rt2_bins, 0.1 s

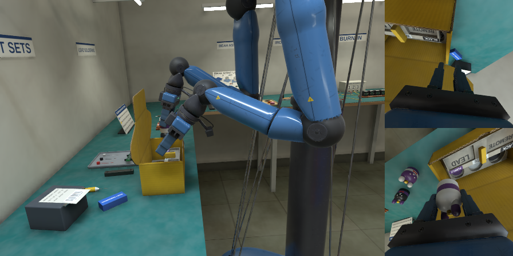R 396 -170 190, 31 -8 -95, 24 97 0, 55. L 392 79 166, 64 -5 -76, 8 100 0, 26. Base. Camera 302 853 449, -1 -96 -28, -100 3 -6

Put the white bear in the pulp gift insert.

0 132 145 123 126 127 138 120 128 128 128 128 128 128 184 128 128 128
